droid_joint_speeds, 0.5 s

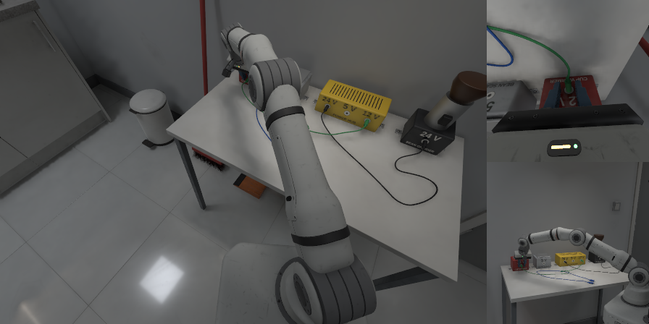R joints -19 59 46 -21 59 56, 831 198 52, 37 -20 -91, 47 88 0, 28. Torso joints 326. Camera -3 155 598, 58 4 -81, 7 -100 0

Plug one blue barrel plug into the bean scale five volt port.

[-0.05, -0.19, 0.20, -0.08, 0.13, 0.37, 0.75, 0.000]
